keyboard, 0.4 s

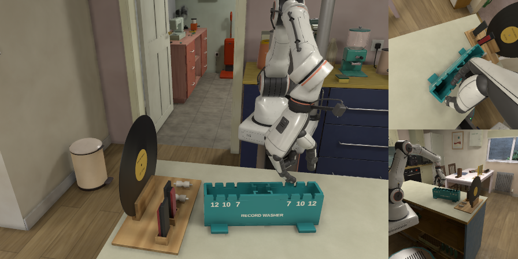R 296 488 740, 47 87 16, -85 49 -17, 25, tips 21 34 176, 22 98 180, 9 62 105, -14 57 93, -31 56 83. Base. Camera 1491, -1 43 90, 100 2 0

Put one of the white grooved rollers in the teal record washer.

> a68 r52 w29 k6 q21 j8 z2 thumb 0 2 0 index 0 -3 -1 little 1 0 1
